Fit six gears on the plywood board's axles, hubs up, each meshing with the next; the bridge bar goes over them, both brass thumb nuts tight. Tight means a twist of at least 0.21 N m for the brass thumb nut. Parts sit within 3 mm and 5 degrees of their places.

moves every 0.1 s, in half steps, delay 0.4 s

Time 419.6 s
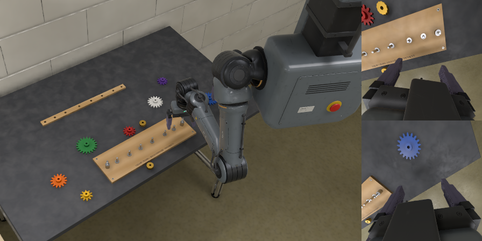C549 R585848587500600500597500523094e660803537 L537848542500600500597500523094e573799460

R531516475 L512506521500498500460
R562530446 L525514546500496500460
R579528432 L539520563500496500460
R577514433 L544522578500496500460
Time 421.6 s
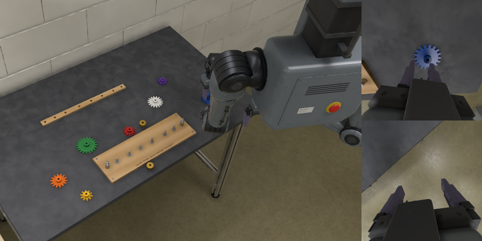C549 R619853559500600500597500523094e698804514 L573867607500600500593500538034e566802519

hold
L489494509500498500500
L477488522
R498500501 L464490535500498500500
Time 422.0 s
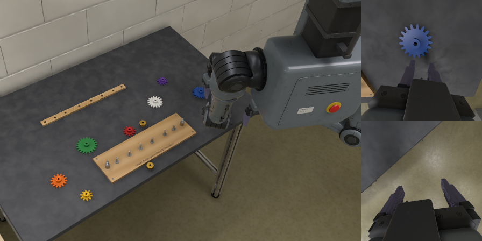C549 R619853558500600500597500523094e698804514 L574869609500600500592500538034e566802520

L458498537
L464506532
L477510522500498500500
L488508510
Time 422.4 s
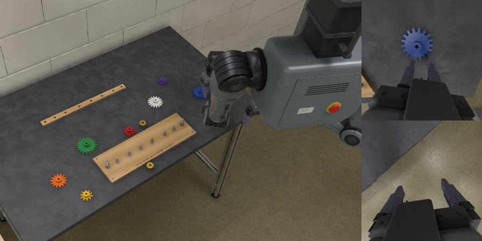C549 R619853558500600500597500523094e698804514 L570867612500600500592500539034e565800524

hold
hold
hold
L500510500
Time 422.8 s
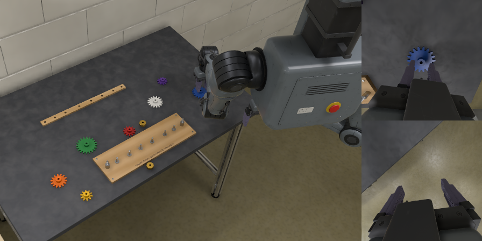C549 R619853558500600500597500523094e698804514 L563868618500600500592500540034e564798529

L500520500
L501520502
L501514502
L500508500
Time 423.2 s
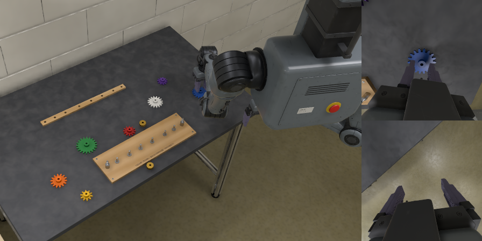C549 R619853558500600500597500523094e698804514 L563869618500600500592500540034e564798529

hold
hold
L500500500500500500465
hold
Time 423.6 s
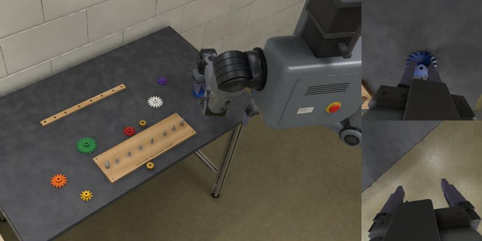C549 R619853558500600500597500523094e698804514 L563873618500600500592500540034e564798530

hold
hold
hold
hold
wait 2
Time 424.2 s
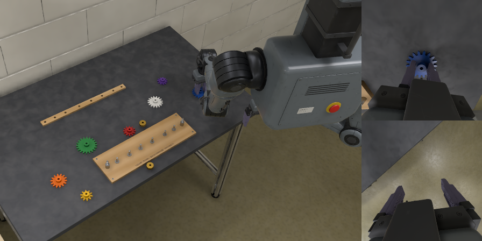C549 R619853558500600500597500523094e698804514 L563873618500600500592500540021e564798530

L496474495500498500500
L489446486
L471438465500496500500
L454442442499494498500
L442462423499492498500
L436484416498492501500
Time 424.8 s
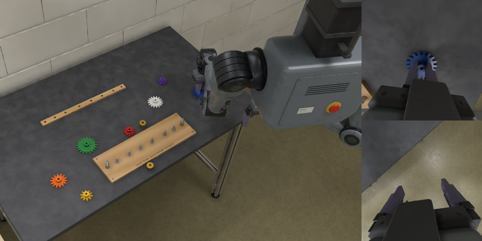C549 R619853558500600500597500523094e698804514 L563869618500600500591500541021e563799527

L433496413498494501500
L434500414500494500500
L434500414500494500500
L434500414498492501500
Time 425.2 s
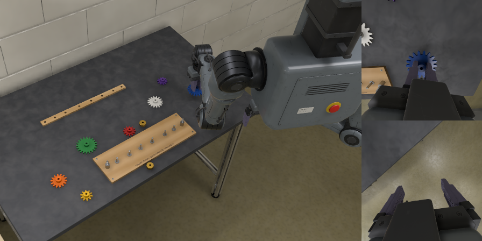C549 R619853558500600500597500523094e698804514 L552858604500600501589499545021e559804511

L434500414498492501500
L433500416500494500500
L434502414500494500500
L436502416498494501500
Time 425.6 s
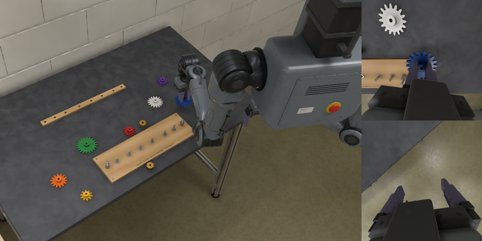C549 R619853558500600500597500523094e698804514 L537858585500600501587499549021e559806495

L434500414498494501500
L434500414498494501500
L434500414498492501500
L434500417500492500500
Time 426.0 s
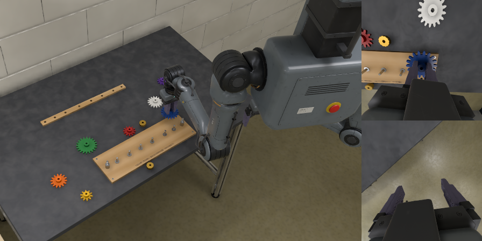C549 R619853558500600500597500523094e698804514 L523858565500600501584499554021e565806484

L436500416500494500500
L434500414498494501500
L433502416498494501500
L437504420500494500500
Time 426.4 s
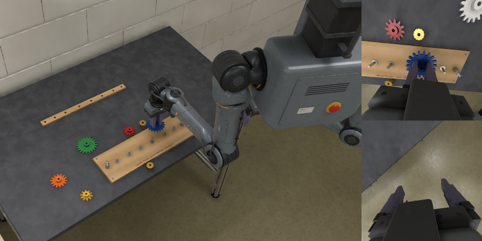C549 R619853558500600500597500523094e698804514 L508858546500600500581500558021e572805482

L449508436500494500500
L464512457
L482514478498498501500
L493512495
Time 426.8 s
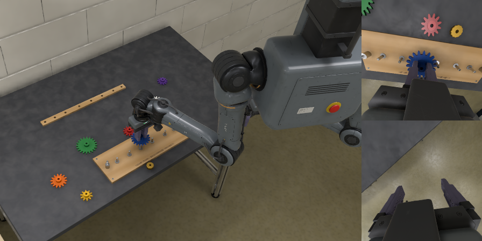C549 R619853558500600500597500523094e698804514 L493858527500600500578500562021e573805486

L500508500
hold
hold
L500500503
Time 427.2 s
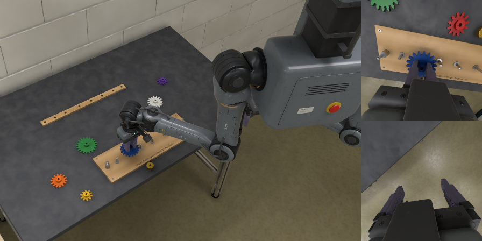C549 R619853558500600500597500523094e698804514 L487861519500600500577500564021e572806488

hold
L500506503
L501514502
L501522502
L500530500
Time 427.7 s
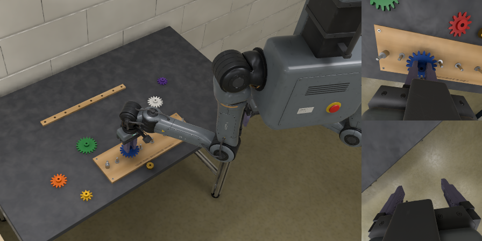C549 R619853558500600500597500523094e698804514 L487862519500600500577500564021e572806488

L501530502
L501522502
L501512502
hold
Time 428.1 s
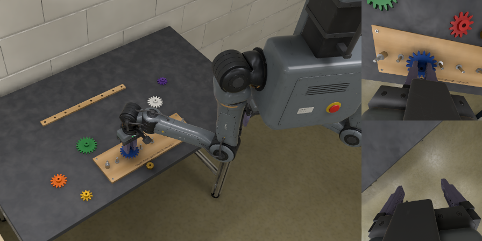C549 R619853558500600500597500523094e698804514 L487865519500600500577500564021e572806489

hold
L501502502500500500515
L501502502500500500513
hold
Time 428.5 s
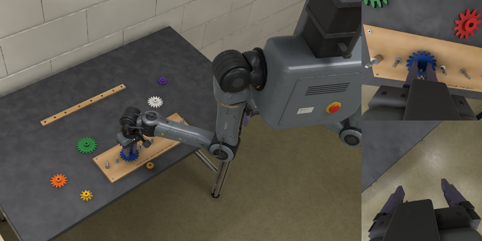C549 R619853558500600500597500523094e698804514 L487869519500600500577500564021e572806489

hold
hold
hold
hold
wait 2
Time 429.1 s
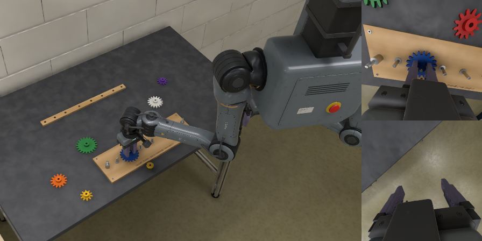C549 R619853558500600500597500523094e698804514 L487870519500600500577500564034e572806489

hold
L496472495500496500500
L490450488500494500500
L468460459500490500500
L448482431500488500500
L438494419500488500500
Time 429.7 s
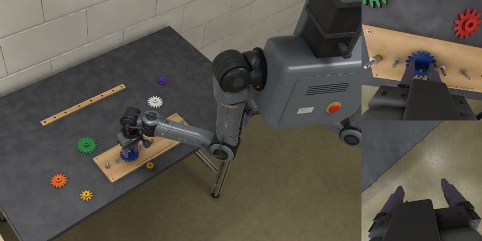C549 R619853558500600500597500523094e698804514 L487867519500600500576500565034e572806489

L437498417500488500500
L438500416499488498500
L438500416499488498500
L436498416498488501500
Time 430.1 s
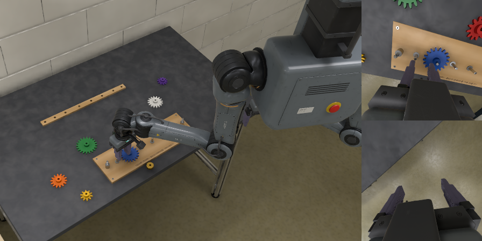C549 R619853558500600500597500523094e698804514 L477862506500600500570500571034e566806491

L437500417498486501500
L440508418500486500500
L443518422498488501500
L458528444498490501500
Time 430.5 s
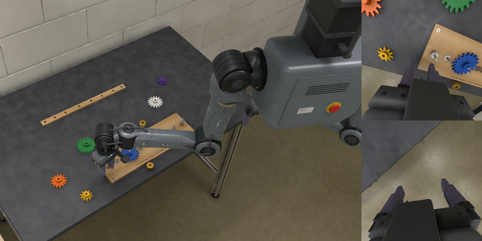C549 R619853558500600500597500523094e698804514 L463862487500600500563500577034e553806492

L479534468498494501500
L493524488
L500510497500498500500
hold
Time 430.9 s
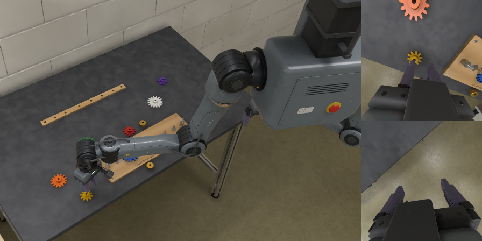C549 R619853558500600500597500523094e698804514 L451865471500600500556500583034e539803489

hold
L497510500
L497520500
L500518500
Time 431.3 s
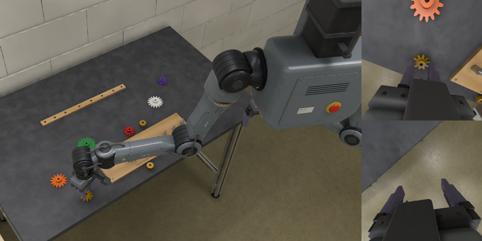C549 R619853558500600500597500523094e698804514 L450869469500600500554499584034e537803488

L500514500
L500508500
hold
hold
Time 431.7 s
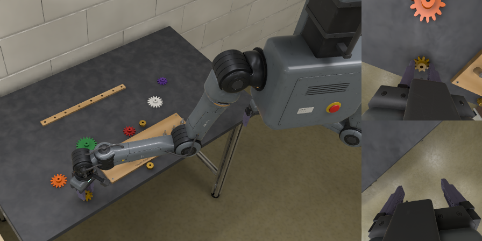C549 R619853558500600500597500523094e698804514 L449872469500600500554500584034e537803488

L500500500500500500466
hold
L500500500
hold
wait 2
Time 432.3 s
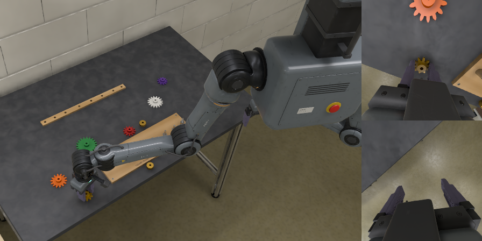C549 R619853558500600500597500523094e698804514 L449873469500600500554500584034e537802488

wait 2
L504474505500506500500
L510446512500512500500
L528438534500516500500
L547444557500518500500
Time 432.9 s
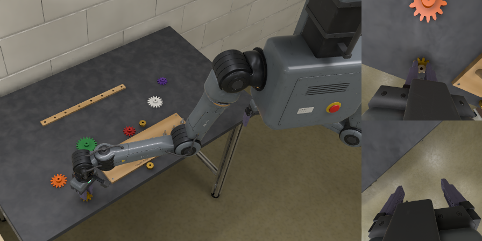C549 R619853558500600500597500523094e698804514 L449873469500600500554500584020e537802488

L561464574500520500500
L566484580500520497500
L568494582500520497500
L567500584502520499500
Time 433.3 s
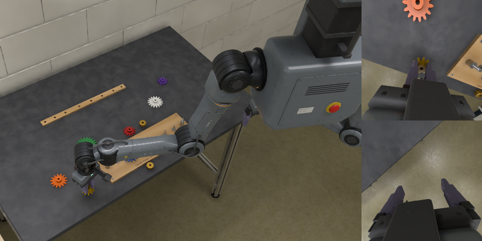C549 R619853558500600500597500523094e698804514 L454862475499600500562500578020e545805490

L567502584500520500500
L569500583500520500500
L568500582502520499500
L567502584502520499500
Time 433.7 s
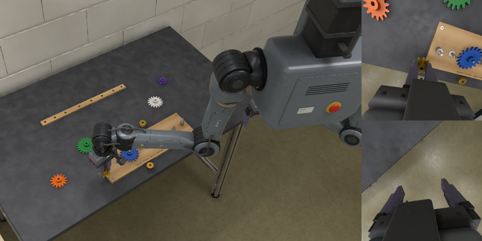C549 R619853558500600500597500523094e698804515 L468858492500600500573500568020e561806492

L567502584502520499500
L565504579502520499500
L551508562500516500500
L536514543500510500500
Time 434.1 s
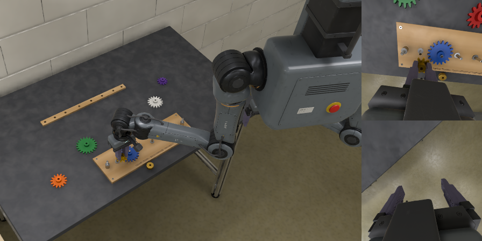C549 R619853558500600500597500523094e698804514 L483858511500600500583500556020e572806489

L516514523
L505512509502502499500
L500508500
hold
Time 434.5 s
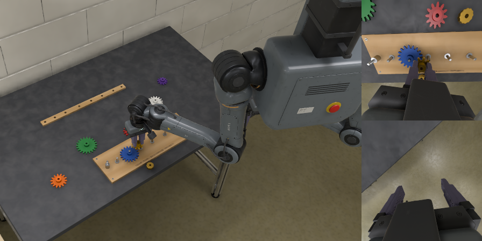C549 R619853558500600500597500523094e698804514 L496859526500600499590501544020e576805484

hold
hold
L498504501
L500512500
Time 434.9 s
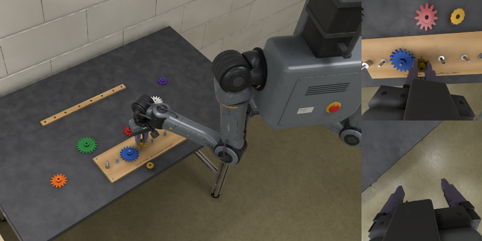C549 R619853558500600500597500523094e698804514 L497862528500600500590500543020e577805485

L500522500
L500530500
L500528500
L500522500
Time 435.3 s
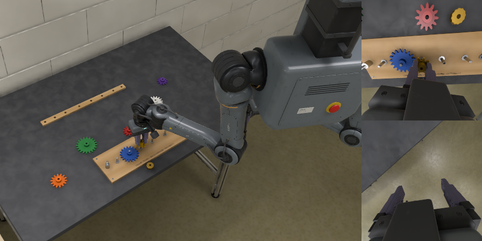C549 R619853558500600500597500523094e698804514 L497863528500600500590500543020e577805485

L500512500
L500504500
hold
hold
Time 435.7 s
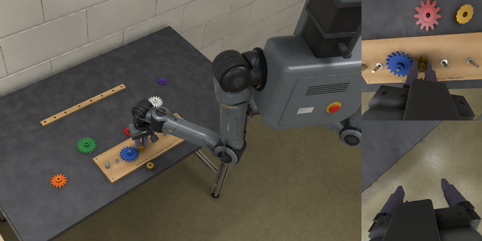C549 R619853558500600500597500523094e698804514 L497869528500600500590500543020e576805485

L500500500500500500515
L500500500500500500514
hold
hold
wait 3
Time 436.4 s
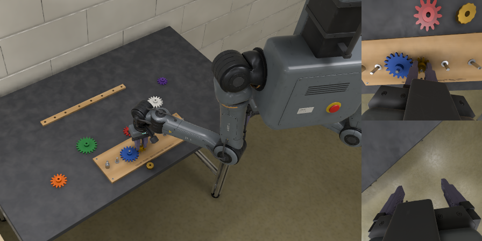C549 R619853558500600500597500523094e698804514 L497869528500600500590500543022e576805485

hold
L497482500500496500500
L492466499500492500500
L473468502500490500500
L452478501500486500500
L425490500500482500500
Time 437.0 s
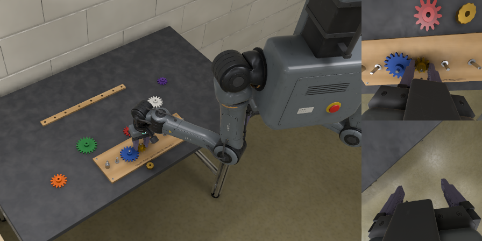C549 R619853558500600500597500523094e698804514 L497869528500600500590500543034e576805485

L406498500500480500500
L398498502500478500500
L398498502498476501500
L398500502498478501500
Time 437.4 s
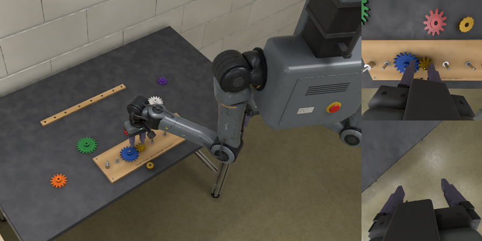C549 R619853558500600500597500523094e698804514 L489863528500600500586500552034e568806490

L396500500501478502500
L398504502501476502500
L405512501500478500500
L429524499498482501500
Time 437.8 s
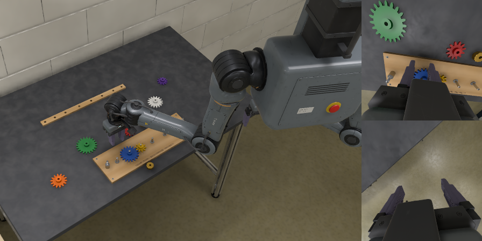C549 R619853558500600500597500523094e698804514 L467863529501600500575500566034e548805497

L459530500500488503500
L486522501
hold
L500500500500500500500
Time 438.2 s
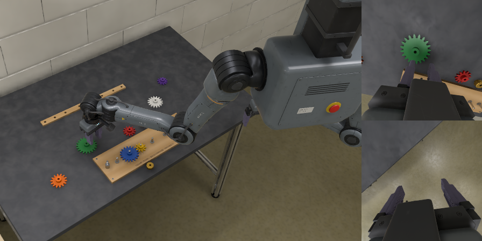C549 R619853558500600500597500523094e698804514 L445865529501600500563499578034e530799503

hold
hold
L502512499
L502524499
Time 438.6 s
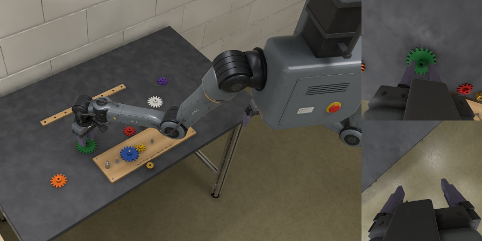C549 R619853558500600500597500523094e698804514 L442868529500600500560500580034e527798504

L499522498
L499514498
L500508500
hold
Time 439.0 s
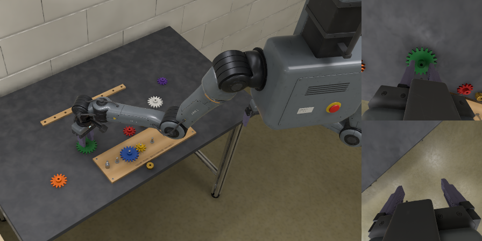C549 R619853558500600500597500523094e698804514 L442870529500600500560500580034e527798504

hold
L500498500500500500466
hold
hold
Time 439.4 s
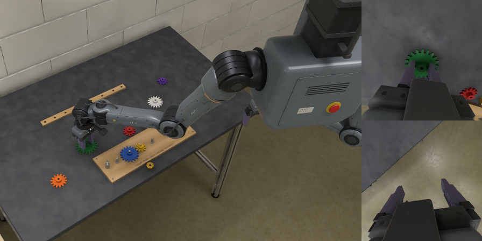C549 R619853558500600500597500523094e698804514 L442873529500600500560500580034e526798504

hold
hold
hold
hold
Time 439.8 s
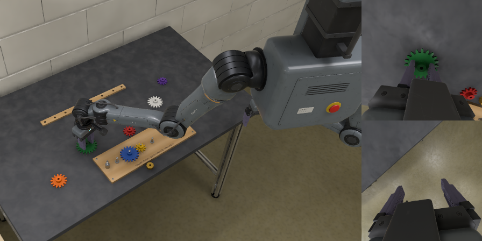C549 R619853558500600500597500523094e698804514 L442873529500600500560500580034e527798504

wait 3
L503476500500502500500
L513452503500504500500
L538442505500506500500
L563444507500508500500
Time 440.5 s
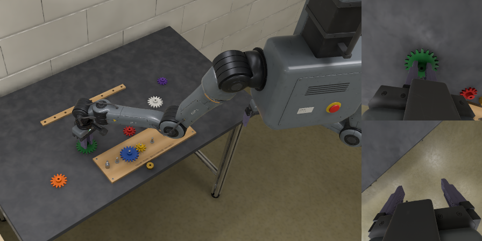C549 R619853558500600500597500523094e698804514 L442873529500600500560500580020e527798504

L581460511499508498500
L591480513499508498500
L597492513500508500500
L600500514502508499500
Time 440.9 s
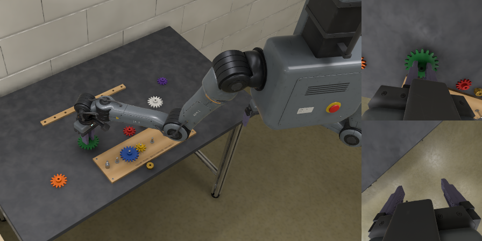C549 R619853558500600500597500523094e698804514 L447862529499600500563500578020e536802501

L598502512500508497500
L597500513499508498500
L595500512500508500500
L595502512502508499500
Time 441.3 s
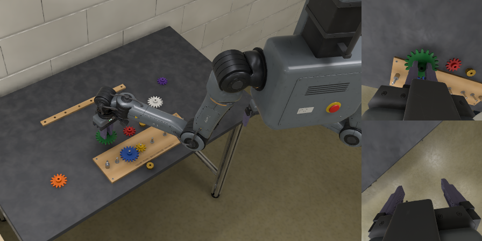C549 R619853558500600500597500523094e698804514 L468858532499600500568501574020e553806495

L595504515500508497500
L592504514499508498500e540490448
L573508510500506500500e530490455
L551512505
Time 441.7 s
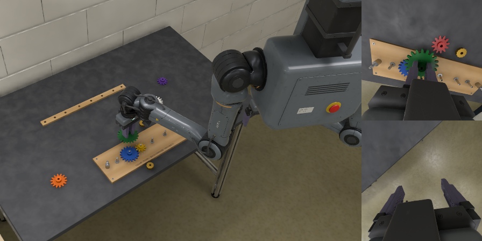C549 R619853558500600500597500523094e698804514 L489858535499600500572501569020e569806487

L524514504502502499500
L505512503
L498508501
hold
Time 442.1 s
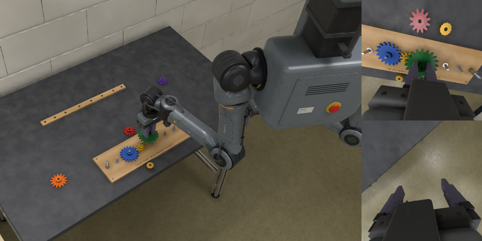C549 R619853558500600500597500523094e698805514 L507859537500600500576500566020e576804477

hold
hold
L502504499
L502512499
